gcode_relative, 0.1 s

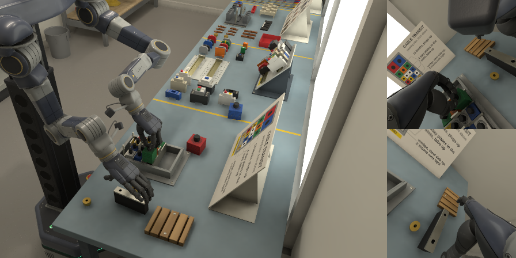R 480 -314 97, -1 -9 -100, 100 -10 0, 96, tips 15 -36 106, 21 130 107, 4 130 108, -12 131 105, -31 124 85. L 461 -111 114, 1 1 -100, -98 18 -1, 10, tips 15 -34 124, 24 -58 125, 6 -60 125, -10 -43 56, -22 -42 50. Base. Camera 877 -953 960, -22 74 -63, 95 32 5

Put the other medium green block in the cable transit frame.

T2 G91 G1 X0.5 Y0.2 Z-5.2 A0.0 B0.0 C0.0 S0.0
